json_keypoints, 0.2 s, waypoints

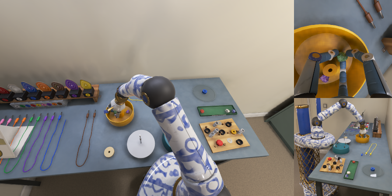R 359 523 35, -6 39 -92, 80 56 19, 24, tips 0 -21 146, 15 9 146, -18 11 146. Base. Head 19 52. Camera 11 175 753, 58 20 -79, 32 -95 0
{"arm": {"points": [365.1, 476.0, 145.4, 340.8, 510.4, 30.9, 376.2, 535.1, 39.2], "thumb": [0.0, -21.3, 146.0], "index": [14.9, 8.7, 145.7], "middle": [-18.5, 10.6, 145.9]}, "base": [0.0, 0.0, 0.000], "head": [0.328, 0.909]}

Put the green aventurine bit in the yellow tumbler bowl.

{"arm": {"points": [365.4, 476.3, 135.8, 347.0, 515.0, 22.8, 370.5, 531.4, 28.3], "thumb": [0.0, -18.7, 145.2], "index": [12.9, 8.2, 145.2], "middle": [-16.0, 9.1, 145.4]}, "base": [-0.1, -0.2, 0.000]}
